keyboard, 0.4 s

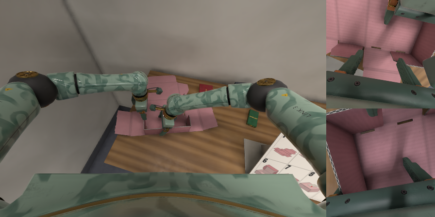R -11 620 292, -32 95 -1, -7 -1 100, 99. L -98 554 343, 1 100 -1, 3 -1 -100, 79. Base. Head 0 57. Camera 1436, 0 84 54, 100 0 0

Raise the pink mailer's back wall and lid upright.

L> a10 r28 w41 i1 q2 z17
